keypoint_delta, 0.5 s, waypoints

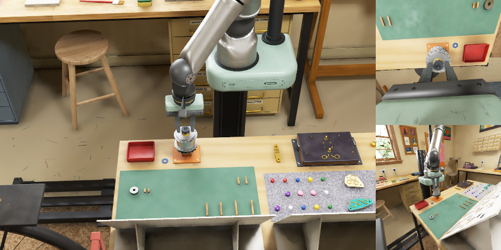R -40 1139 1113, 0 100 0, -100 0 -5, 32. Base. Camera 1266, -2 71 70, 100 3 0

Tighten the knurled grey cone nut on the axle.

R500500500477501540522501460
